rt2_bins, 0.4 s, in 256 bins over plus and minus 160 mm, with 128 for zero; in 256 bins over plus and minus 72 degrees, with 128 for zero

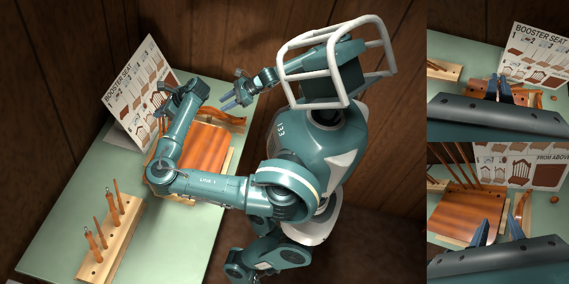R 403 -238 181, 63 40 -67, 53 -85 0, 40. L 537 24 308, 64 11 -76, 17 -98 1, 6. Base. Camera 35 763 1302, 22 -57 -79, -89 -44 7

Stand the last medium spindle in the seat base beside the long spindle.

0 128 128 128 128 128 128 163 129 128 138 128 128 128 254 128 128 128
